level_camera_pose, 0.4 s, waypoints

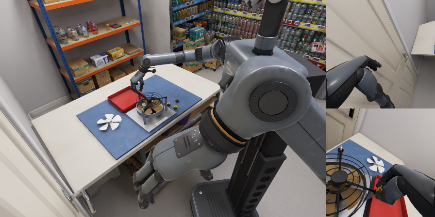R -212 781 1120, 1 100 -1, -88 0 -48, 9, tips 16 33 124, 24 58 125, 6 60 124, -13 40 61. L 6 331 188, 0 100 0, 99 0 12, 96, tips 17 13 122, 29 -106 123, 6 -107 125, -18 -107 121. Base. Camera 946, -3 65 76, 100 5 0
R447695530501600499412500452009t500500500i500500500m500500500r500500500 L502583297500600500599500512096t500500500i500500500m500500500r500500500 B500500500

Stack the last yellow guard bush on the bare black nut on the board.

R455689531501600499406500467000t502509498i500496499m500497499r500501497
